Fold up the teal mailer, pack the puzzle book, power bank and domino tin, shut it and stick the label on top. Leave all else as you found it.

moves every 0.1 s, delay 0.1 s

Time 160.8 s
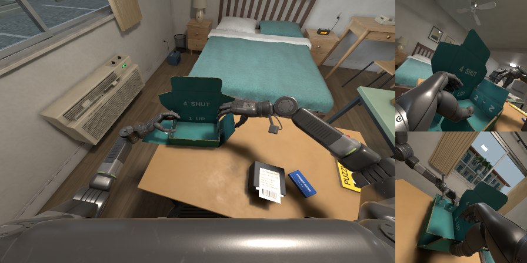C555 R530612344461591514414459532068t515504624i521588626m504588625r488589621l473591609e618586273 L472629352596524485476541412056t523485625i521415625m504414625r488413621l477412609e411620263 E500554

R484487503499498497500
R510479499
R527474498t500502500e517482491
R533476498501500501500t500501500i500498500m500497500r500497500l500497501
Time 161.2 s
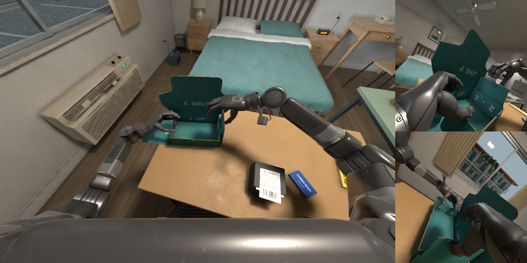C555 R524607345466593511412464530068t515504624i521588626m504588625r488589621l473591609e615584280 L472629352596524485476541412056t523485625i521415625m504414625r488413621l477412609e412620263 E500554

R547485503503499501500t500505500m500499500r500496500l500496500
R561496508504498502500t500510500i500496500m500497500
R568506510505498503500t500502500i500499500l500500499
R566515508506498504500t500509500i500495500m500496500l500501500
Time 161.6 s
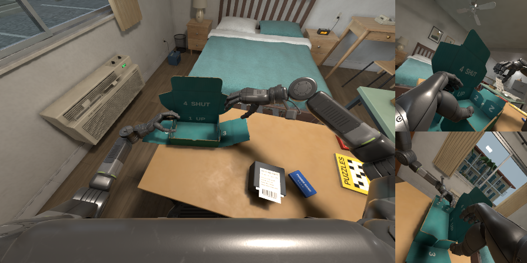C555 R543600346464592514412461527062t515509624i521586626m504586625r488585621l473586609e623578272 L472628352596524485476541412056t523485625i521415625m504414625r488413621l477412609e411620263 E500554

R561529505506498504500t500497500i500499500m500499500
R553541502506498503500t500498500e504508482
R545552500506498502500l500499500
R533558500506498502500i500501500
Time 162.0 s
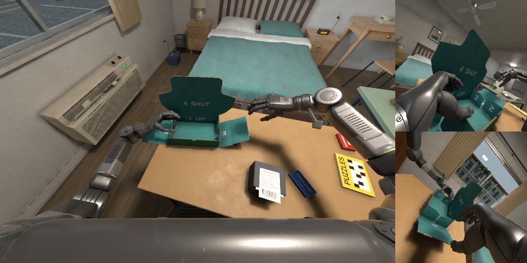C555 R569611348458588521414454521057t515511625i521583626m504584625r488585622l473587609e626580262 L472628352596524485476541412056t523485625i521415625m504414625r488413621l477412609e411620263 E500554

R508563501504499502500
R487560502
R484538501501500499500
R492514501
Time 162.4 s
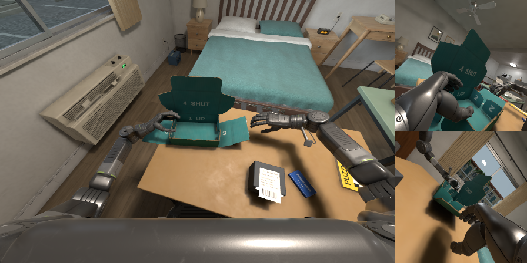C555 R575636348454585525415450517059t515510624i521584626m504584625r488585622l473587609e620592261 L472628352596524485476541412056t523485625i521415625m504414625r488413621l477412609e411620263 E500554

hold
R499499500
hold
hold
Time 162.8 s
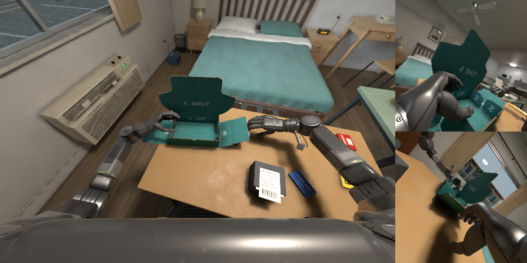C555 R573640348455585526415450517059t515510625i521584626m504584625r488585622l473587609e619593261 L472628352596524485476541412056t523485625i521415625m504414625r488413621l477412609e411620263 E500554

R498498500
hold
hold
hold
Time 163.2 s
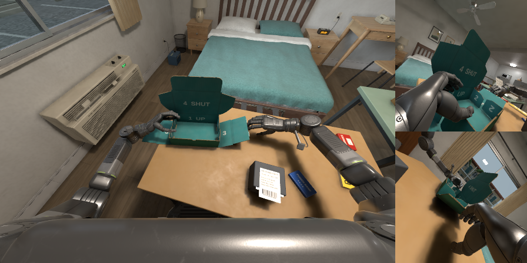C555 R573640348455586526415450517059t515510625i521584626m504584625r488585622l473587609e619593261 L472628352596524485476541412056t523485625i521415625m504414625r488413621l477412609e411620263 E500554

R495500501
R491499502500499500500e499499503 L500508500
R486489502e502495502 L500508501
R484477502e505491500 L499507501
R479470502e506490500 L499507500
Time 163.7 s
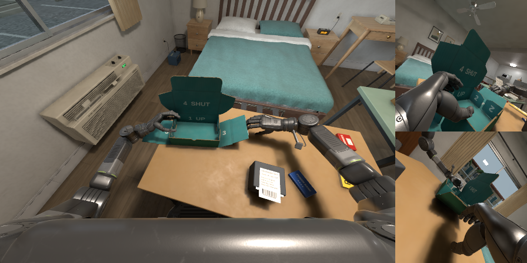C555 R570638349455585526415450516059t515510625i521584626m504584625r488585622l473587609e619593262 L472628352596524485476541412056t523485625i521415625m504414625r488413621l477413609e411620264 E500554

R475468503
R471471503
R468474503
R465478503
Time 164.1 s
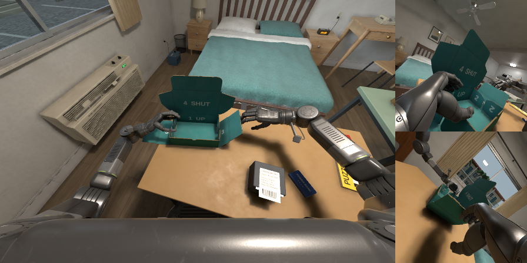C555 R560626350455586526415451516059t515510625i521584626m504584625r488585622l473587609e621589263 L472629353596524485476541412057t522486625i521415625m504414625r488413621l477413609e412620264 E500554

R463482503m500501500
R460487503e493500513
R460492504t500499500i500501500m500502500r500501500l500501500e491501516
R458497504500500497500
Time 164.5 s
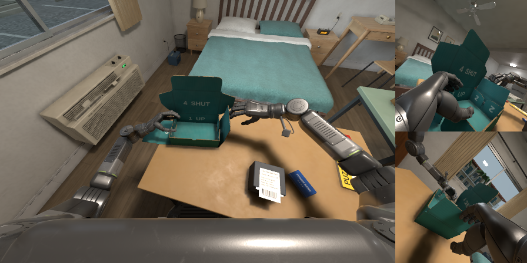C555 R545619351455586526415450516059t515510625i521584626m504584625r488585622l473587609e619589268 L472629353596524485476541412057t522486625i521415625m504414625r488413621l477413609e412620264 E500554

R459502503499500492500t500497500i500504500m500503500r500503500l500503500
R462508503498500489500t500496500i500506500m500503500r500503500l500503500
R466514503497500487500i501507500
R471519502497500486500i501507499
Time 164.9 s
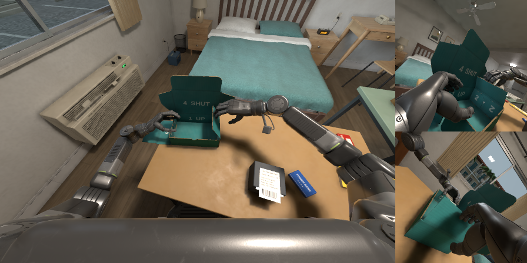C555 R529619352464590524410459517063t515507625i521584626m504587625r488587622l472590609e614589277 L472629353596524485476541412057t522486625i521415625m504414625r488413621l478413609e412620264 E500554

R478522501498500486500i501506499
R486524501501500485500
R492524501504499485500t500502500i500498500m500497500r500497500l500498500
R496522500507498485500t500505500i500495501m500499500l500497500
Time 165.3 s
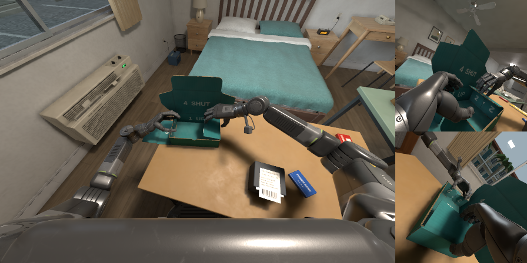C555 R521629353483596522404479517069t515505625i521591625m504588625r488588622l472590609e607588286 L472629353596524485476541412057t522486625i521415625m504414625r488413621l478413609e412620264 E500554

R499520500509497486500t501523498i499486500m500494499r500495500l500495500
R502518500511496486500t503540493i499478499m500491499
R502515499512496487500t504547488i499475497m500488498
R500514498513495488500t504539489m500492499
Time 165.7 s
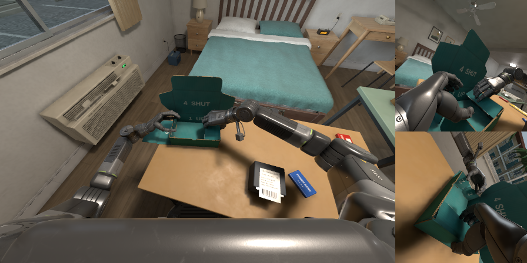C555 R521637353502594534401498512052t514515624i520581625m504582624r488584622l473585609e604589288 L472629353596524485476541412057t522486625i521415625m504414625r488413621l478413609e412620264 E500554

R500514498513494490500t506536485i500475493m500485497r500494500l500494500
R500512497512494492500t506525490i500477493m500486498r500488500l500489500
R502511497511495494500t506522491i500478493r500485500l500486500
R505512497509496498500t506525489i500476492m500493499
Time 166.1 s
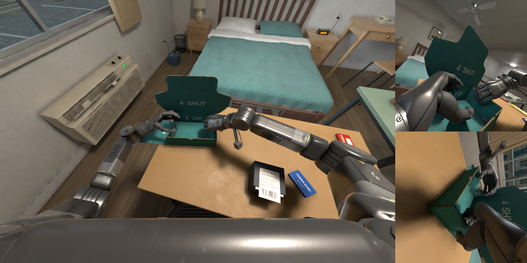C555 R523640354512585552401511506016t513537620i520569624m504567622r488578622l472579609e605590287 L472629353596524485476541412059t522488625i521415625m504414625r488413621l477412609e412620265 E500554

R509513498506497502500t507528487i500475492m500492499r500493500l500493500
R511513498503498507500t507531484i500477493m501491498r500495500l500495500 L501507500500500500500
R512513499500499510500l500496500
R512513499498499510500
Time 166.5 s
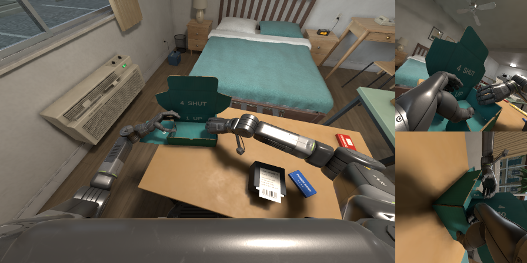C555 R524640353506578562400506502014t513538620i520569624m504566624r488566622l472568609e609591282 L472629353596524485476541412058t522487625i521415625m504414625r488413621l477412609e412620265 E500554

R512512499498499508500
R511511499498498505500t508527486r500494498
R511510499498497501500e507487502
R511510500498497498500e505488504
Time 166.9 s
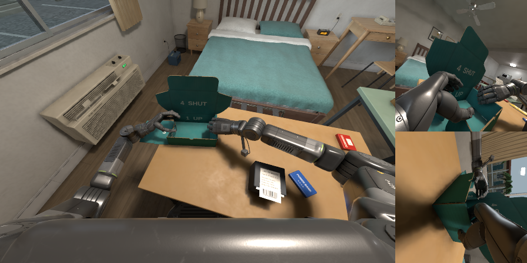C555 R525640353492578563400491499013t511542619i520571625m504569625r487566622l472566609e613589279 L473629353596524485476542412058t522487625i521415625m504414625r488413621l477413609e413620265 E500554

R511510500498498497500e503493502
R510510500498499497500
hold
hold
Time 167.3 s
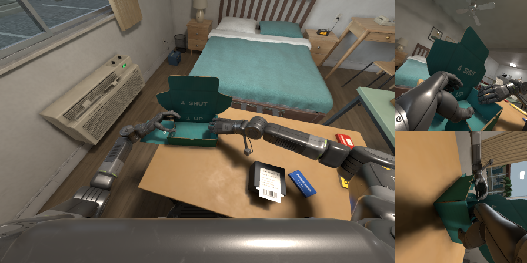C555 R526640353490578562401491495013t512543619i520572626m504569625r487565622l472566609e614585280 L473629353596524485476542412057t522487625i521415625m504414625r488413621l477413609e413620265 E500554

R503510501498503498500t507521489
R497509502498504497500t506517492i501476493m500489496r501494498
R493511502498505496500t506515494i501479494m500491497r501495499
R491512502499505494500t504512495i500486496m500494498r500497499
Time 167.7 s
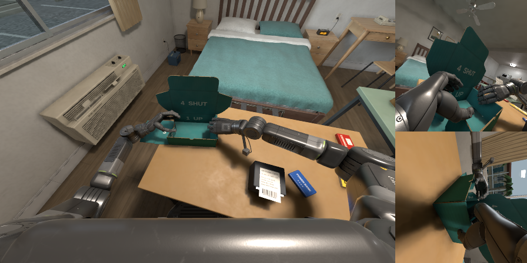C555 R525640353492578562400492497013t512541619i520570625m504568625r487564621l472566609e613587281 L472629353596524485476542412058t522487625i521415625m504414625r488413621l477413609e412620265 E500554

R489512502498503487500t501506498i499497499m500499500r500501500
R488510503498501481500t500503499i499504501m500503501r499503500l500501500
R488508503498500484500i500506501m500505501r500504501l500502500
R491504502499500492500i500503501m500503501l500501500
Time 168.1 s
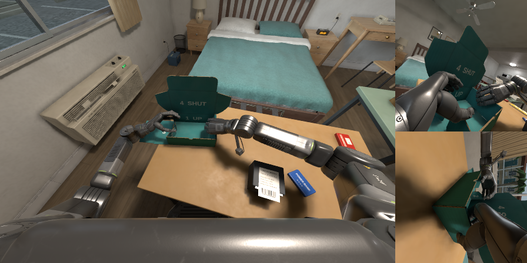C555 R522641354505578562400504502017t511534621i520567624m504565624r487562621l472566609e606591285 L472629353596525485476542412058t522487625i521415625m504414625r488413621l477412609e411620266 E500554

R497503500499500500500
R502503499500500506500t506501501i501496499
R505504499500499510500t507516497i501489498m500495499
R506504500499499512500t508530489i501480495m500491497
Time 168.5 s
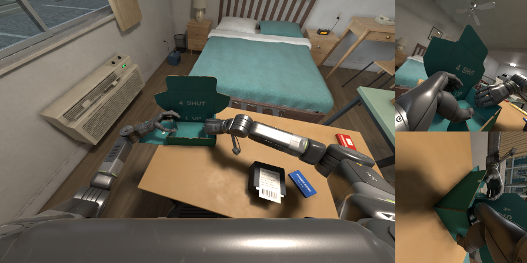C555 R521642353511578562401512502025t510531622i520573626m504569625r487566622l472567609e605592285 L472629353596524485476542412059t522488625i521415625m504414625r488413621l477412609e412620264 E500554

R506501500499499512500t506538481i500477493m500489496
R505501500499498511500i500477492
R504500500499497508500t506534482i499475491m501487495r500497500l500498500
R503498500500496504500m501486495
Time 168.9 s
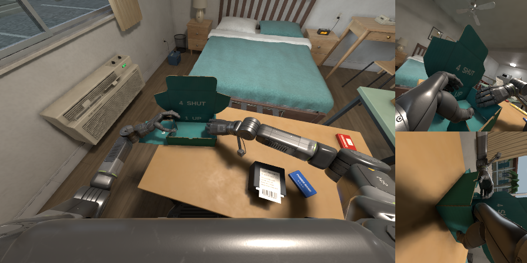C555 R523643353496579561400495500012t513539621i521568625m504566625r487566622l472567609e610590281 L472629353596524485476542412059t522488625i521415625m504414625r488413621l477412609e412620264 E500554

R501497500500496501500t505527486i499481493m501488496r500496500l500497500
R501498500500497499500i499481493m500487496r501493498l500497500
Rt505527485i499480493m500487495
Ri499479492m500486495r501493497l501497500
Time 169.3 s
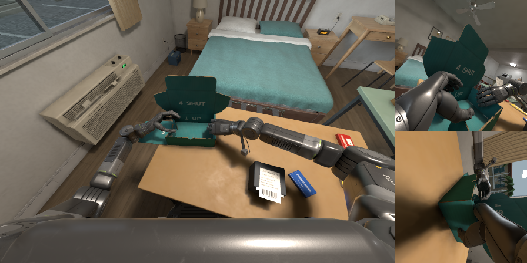C555 R524643353491579561400492495003t513544620i520563624m504562624r487563622l472564609e612587281 L472629353596524485476542412059t522489625i521415625m504414625r488413621l477412609e412620264 E500554

Rt505529484m501486494r500494498
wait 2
Rt504529483i502479491m501486494r501494498l501497499
R500499502t503527485i502481492m501487494
R499502502500498501500t501520490i501485495m501489495r501495498l501498499
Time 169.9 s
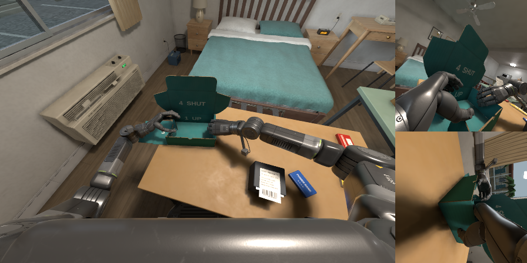C555 R524643352491579561400493495003t513544621i520562624m504562625r487562622l472562609e612587281 L472629353596524485476542412059t522488625i521415625m504414625r488413621l477412609e412620264 E500554

R498506502500496501500t499516493i498488496m500490496r500496499
R497510502500497497500t499513495i498489497m500492497r500497499l501500500
R497514502501499492500t498511496i499490497
R497517501500500493500t505512495i500491497m500495498l500500501
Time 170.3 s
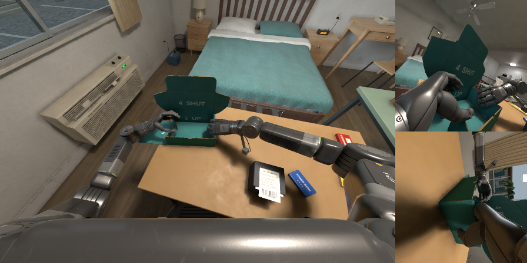C555 R523643354489579561401494491003t512543621i521562625m504561624r487561622l473562609e611586284 L472629353596525486476542412059t521488625i521415625m504414625r488413621l477412609e412620265 E500554

R498519501499500496500t505512496i500492498m500496499l499500500
R499521501t505512496i500494498m500497499
R500521501t505512496l500499500
Rt505512496m500498499
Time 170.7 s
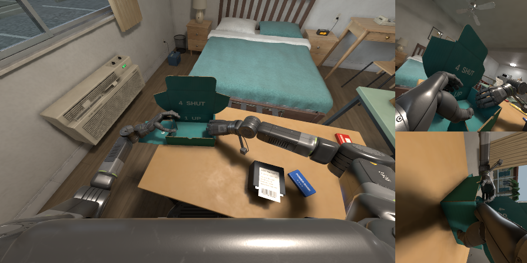C555 R523645354493579562400498491005t512540622i521560624m504559624r488559621l473562609e610587285 L472629354596524486476542412059t521488625i521415625m504414625r488413621l476412609e412620266 E500554

Rt505512496
hold
Rt505511496i500496499l500499500
hold
R500519501
L500505500
